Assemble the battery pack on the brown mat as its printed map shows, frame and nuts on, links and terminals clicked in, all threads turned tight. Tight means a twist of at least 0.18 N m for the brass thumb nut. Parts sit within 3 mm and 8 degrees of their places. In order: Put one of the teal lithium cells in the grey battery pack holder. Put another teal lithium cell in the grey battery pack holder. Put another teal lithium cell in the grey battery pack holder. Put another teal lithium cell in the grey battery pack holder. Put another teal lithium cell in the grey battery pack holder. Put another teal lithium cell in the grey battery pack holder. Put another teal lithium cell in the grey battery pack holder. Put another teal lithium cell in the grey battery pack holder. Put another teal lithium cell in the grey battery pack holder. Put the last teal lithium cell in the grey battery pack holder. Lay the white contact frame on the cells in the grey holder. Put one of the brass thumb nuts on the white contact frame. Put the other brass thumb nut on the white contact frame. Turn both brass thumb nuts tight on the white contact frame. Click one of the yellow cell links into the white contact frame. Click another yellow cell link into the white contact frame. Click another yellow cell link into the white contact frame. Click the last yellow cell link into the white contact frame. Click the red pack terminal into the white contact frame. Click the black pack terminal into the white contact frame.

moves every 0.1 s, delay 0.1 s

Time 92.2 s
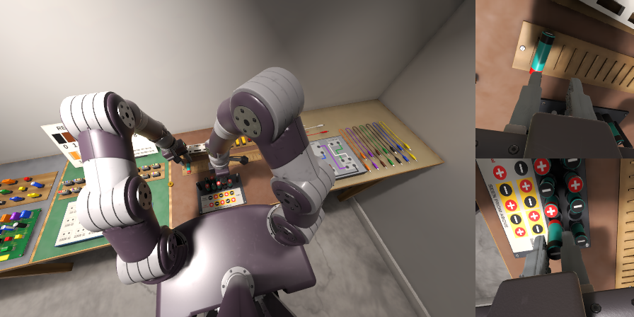C559 R485662323499600499477501597017e510544300 L438670350514599503594486531030e438558308

R501513499501500499500 L496518505499511514500
R501506499 L498514503499505509500
hold
L500502499
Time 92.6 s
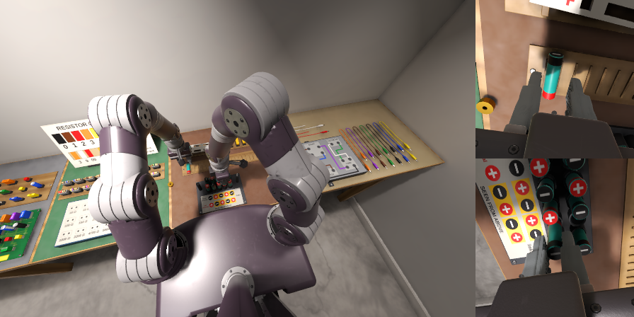C559 R485666322500600500477500597017e508546301 L437677351500600500598500521030e441562312

hold
hold
R500500499
R501501499 L501501499
R501503499 L500502499
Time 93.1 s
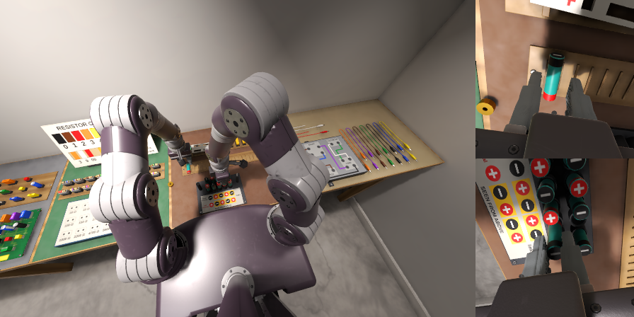C559 R485666322500600500477500597017e508547301 L437677351500600500598500521030e441562312

R501504499 L500503499
R500504499 L500504499500499500500
R500504499 L500505499
R501504499 L500505499500499500500
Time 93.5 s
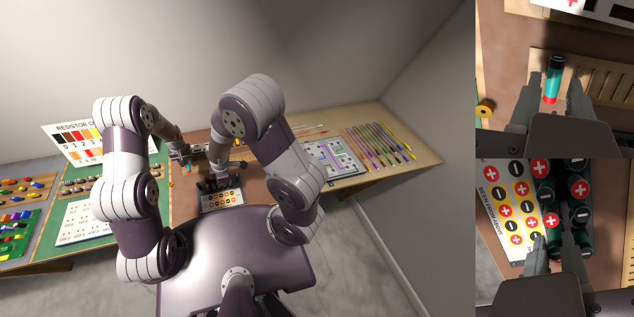C559 R485668322500600500477500597017e507548302 L436679351500600500598500522030e441563313

R501504499 L501504499
R501505499 L501504499
R500505499 L501505499
R500505500 L500505499
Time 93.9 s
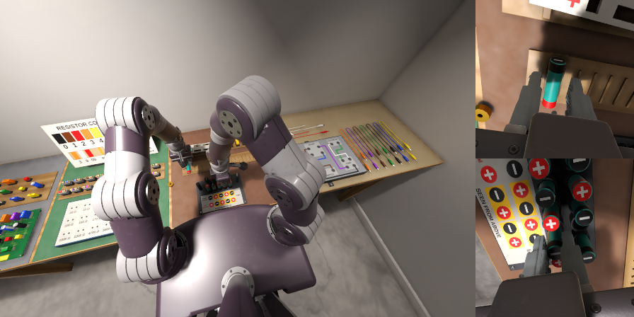C559 R485671322500600500477500597017e505549304 L436681351500600500597500523030e441565314

R501504499 L500504499
R501504499 L500504499
R501504499 L501505499
R500505499 L501505499
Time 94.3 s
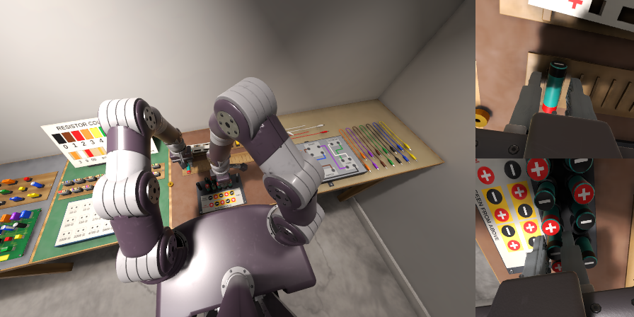C559 R485673322500600500477500597017e504551305 L436683351500600500597500523030e441567315

L501504499
R500501499 L500503499
hold
hold
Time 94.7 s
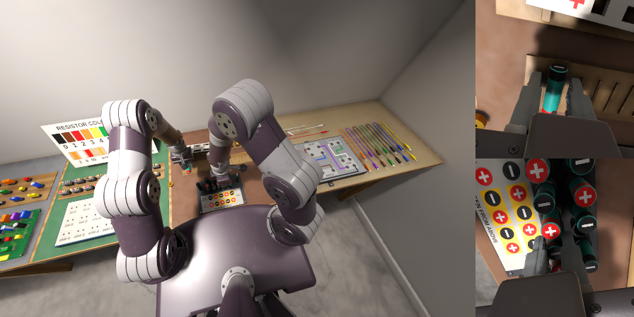C559 R485674322500600500477500597017e503552305 L436685351500600500597500523030e440568316

L501499500
hold
R501499500500500500510 L501499499500500500484
R501499499500500500508
R500499499 L500499498
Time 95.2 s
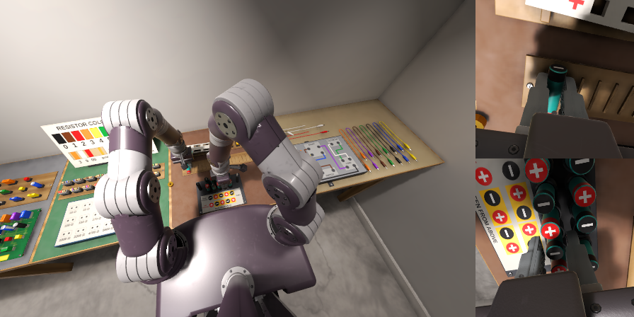C559 R485674322500600500477500597025e504551305 L436685351500600500597500523017e441568316

hold
L500499499500500500496
R501498499 L500498500
R501494499 L501495499
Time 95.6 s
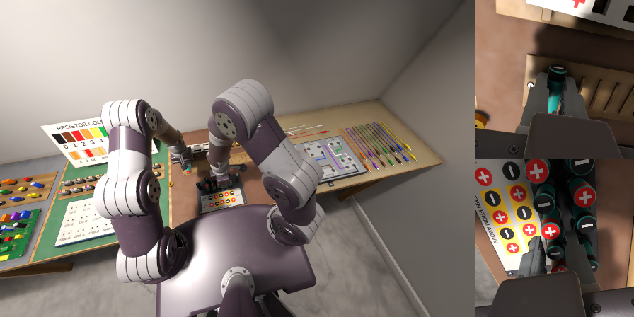C559 R485673322500600500477500597025e504551305 L436685351500600500597500522017e440568316

R502484501500500501500 L503487498501498498500
R503473505500500503500 L506479497501496496500
R508463512498500507500 L515468494501489490500
R513459520497500512500 L524462491502482483500
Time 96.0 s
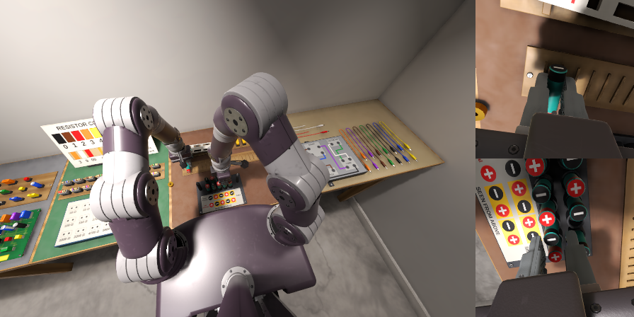C559 R486663325495600499477500597025e512545302 L439677350507600501595493530017e440561311

R517459528495500519500 L530461490501476479500
R518461534493500526500 L532466490498472477500
R516465536493500529500 L532475491494469478500
R513470533494501528500 L530485492491467480500
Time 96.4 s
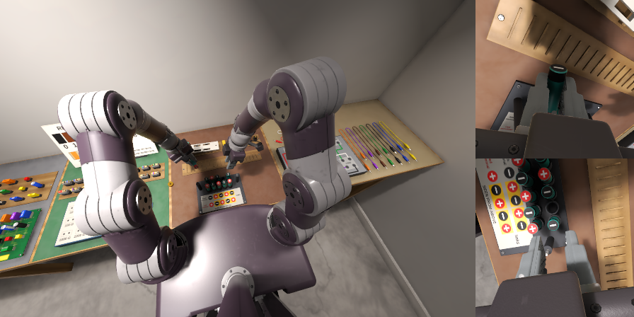C559 R493647338463593491477500597025e529540303 L451664346534594508572469563017e438553303

R504481523495501523500 L530491492488466481500
R495492511497500517500 L529492492487467482500
R488501501498500511500 L528492492485468482500
R485505496498500508500 L528492492484469482500
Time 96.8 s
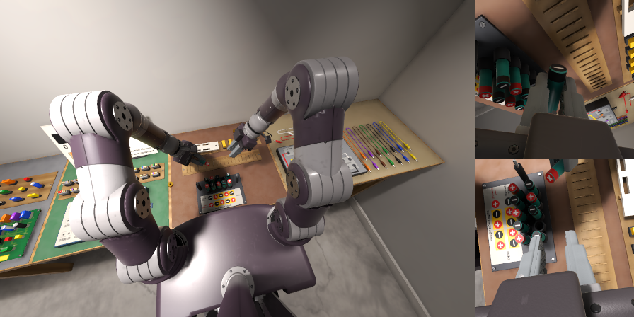C559 R492643344441579487477500597025e534543309 L463660343552585512526471592017e439552301

R483508495498500507500 L528492491482470481500
R484508495498500507500 L526492493482473482500
R484509495498500507500 L521494494484478485500
R484510495499500505500 L515496495488485489500
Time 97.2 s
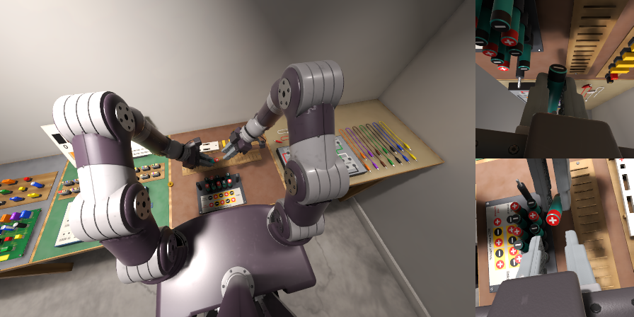C559 R485647343433573484477500597025e532547314 L473657341566574515485493599017e440553302

R485511495500501503500 L508497496494492494500
R486511495 L503498498
R490509496 L501499499500499499500
R494506497
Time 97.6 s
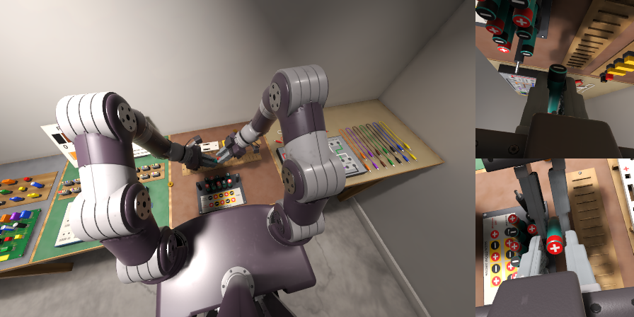C559 R479651341431571484478500597025e529551317 L475657340569571516477500597017e440553302

R497503499
hold
hold
hold
R501499498500499500489
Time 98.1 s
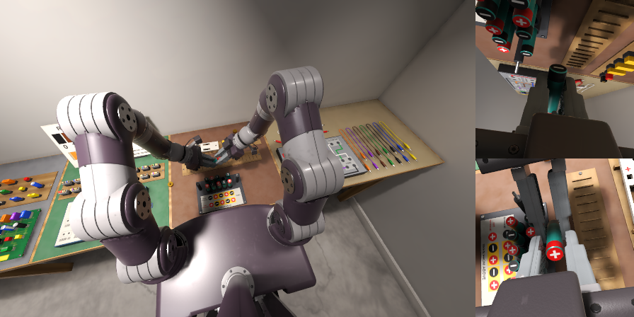C559 R478652341431571484478500598025e528551317 L475657340569571516477500597017e440554302

hold
R500499499
L500499499
hold
R500499499500500500496
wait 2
L500499499500500500540
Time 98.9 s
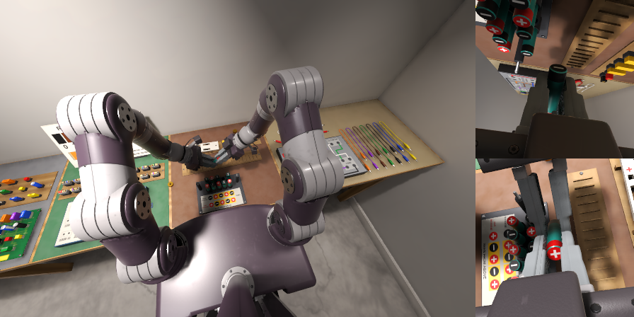C559 R479652341431571484477500597017e528551317 L475657340569571516477500597017e440554302

L500499499500500500540
R501499499 L500499499500500500540
L499497498500500500519
R501499498500500499500 L494493498
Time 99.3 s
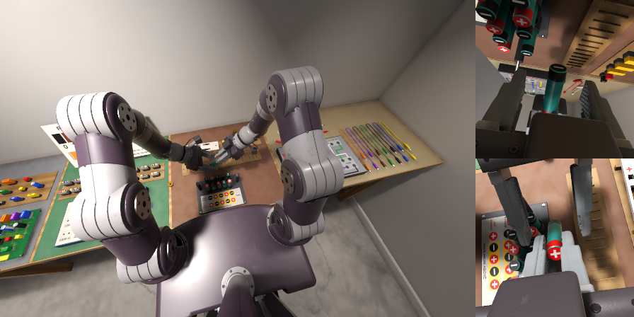C559 R479652341431571484477500597017e528551317 L475657340569571516477500597072e440553302

R501500497501500497500 L488490499500500501500
R501501494503500490500 L480491506500500504500
R503502490504500482500 L474496517499501507500
R504503487505500476500 L469505530498501512500
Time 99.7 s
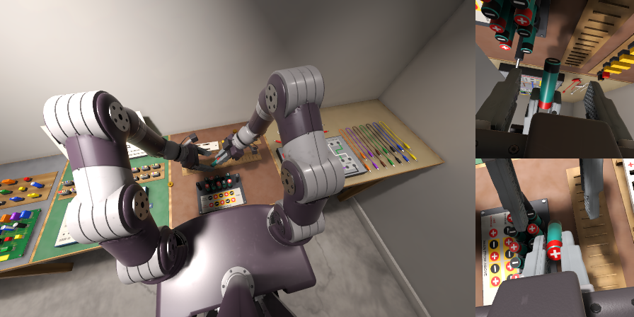C559 R479653339439578486477500597017e526548312 L469654342566573516477499597072e437551300

R505503486506500473500 L467513540497501515500
R506502487507500473500 L467518546497501518500
R506501489506500476500 L470520546497502521500
R505500491505499481500 L477521545495502526500
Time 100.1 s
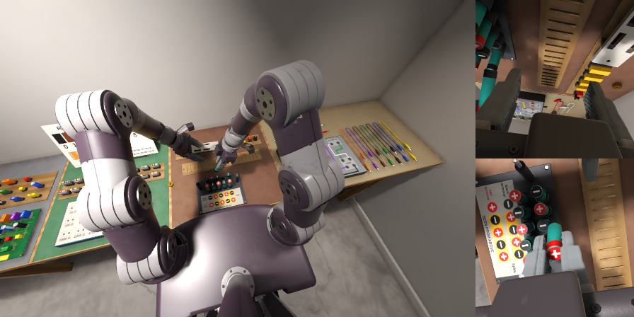C559 R481654334471595493478500597017e519542303 L456659359549586511480499598072e437558309

R504500493504500485500 L484522543494502529500
R504502493503500487500 L490524537495501529500
R504504494502500489500 L494524530496501526500
R502510496502500492500 L498520519498500518500
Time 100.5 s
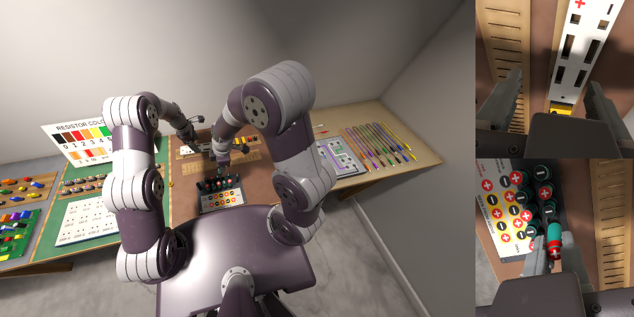C559 R482655331492600498477500597017e514542301 L449669375514599502482501598072e445571320

R502517497501500495500 L499515510499500511500
R501521497501500497500 L500508503
R501521498501500498500 L501503500
R501517499
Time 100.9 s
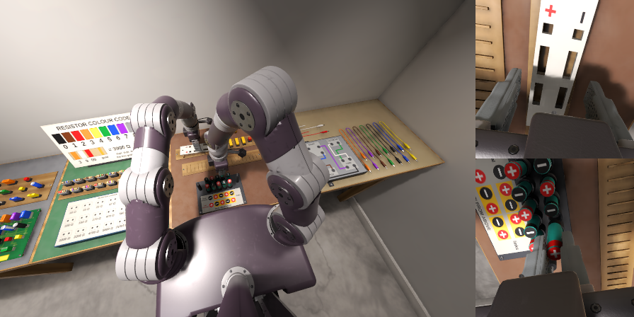C559 R483662330499600500477500597017e509547304 L448674379500600500482500598072e448576323

R501511499
R501505499
hold
hold
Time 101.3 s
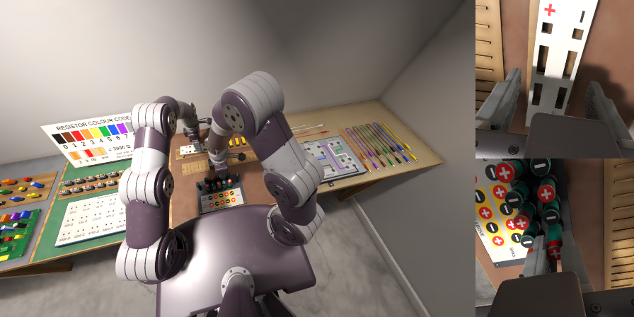C559 R483667330499600500477500597017e507549306 L449674379500600500483500598072e448576323

hold
R500499499
R500500499500500499500 L500500499
R500502499 L500501499
R500503499 L500503499
R500504499501500500500 L500504498
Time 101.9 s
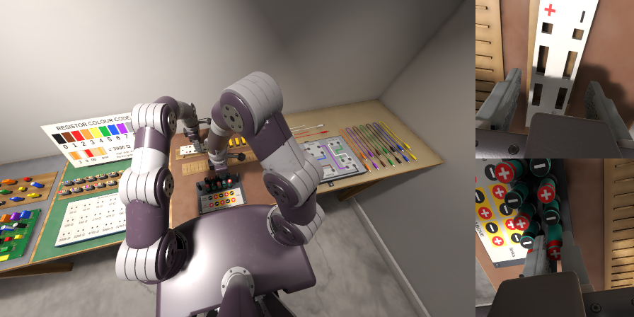C559 R483667330500600500477500597017e507549306 L449675379501600500483500598072e448577323

R501505499 L500505498
R501505499 L500505498
R501504499 L500505499
R500504499 L500505499
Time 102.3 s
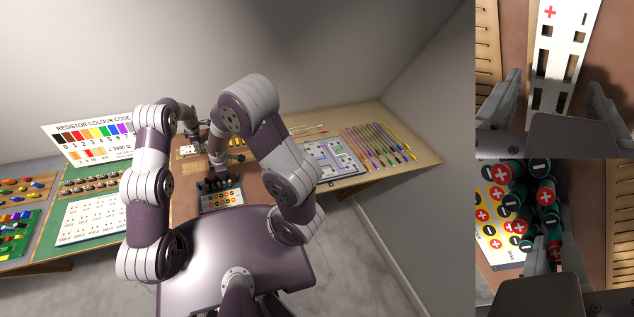C559 R483670330500600501477500597017e505551307 L448677379501600500483500598072e448578324

R500505499 L501505499
R500505499 L501504499
R501505499 L500504499
R501505499 L500504499
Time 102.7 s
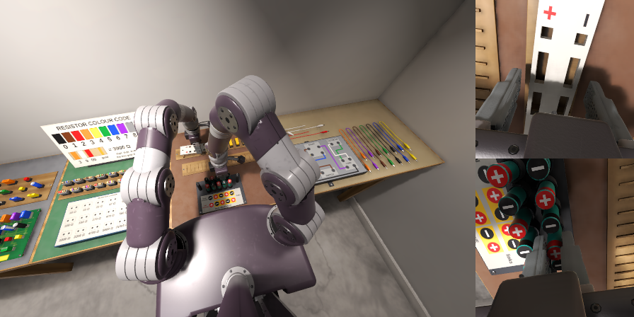C559 R483672330500600501477499597017e504552308 L448680379501600500483500598072e448579325

R500504499 L500505498
R500503499 L501505499
R500502499 L501505499
L500504499
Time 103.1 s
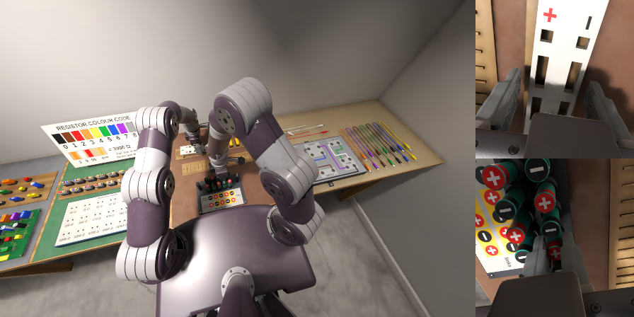C559 R483674330500600501477499597017e503553309 L448682379501600500483500598072e448581325

L500504499
L500503499
L501502499
hold
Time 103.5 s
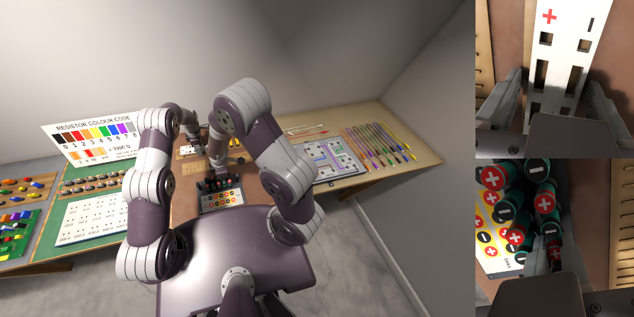C559 R483674330500600501477499597017e503553309 L448684379501600500483500598072e448582326

hold
L500499499
hold
R500499499500500500510 L500499499500500500476
R500499499500500500508
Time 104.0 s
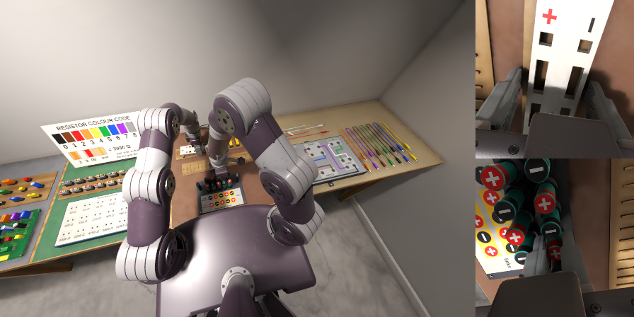C559 R483674330500600501477499597027e503553309 L448684379501600500483500598055e448582326

L501499499
hold
R501498499 L501498499
R501495499 L500495499500500500490
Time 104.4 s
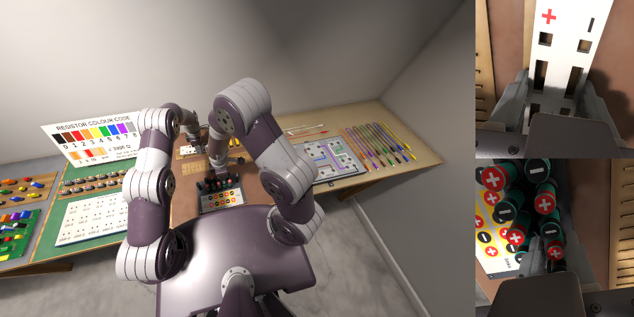C559 R483674330500600501477500597025e503553309 L449684379501600500483500598055e448582326

R501488500500501500500 L502489497
R503477502500502500500 L504481493
R512471506500507500500 L510474483
R524470513500514500500 L517469470500499500500
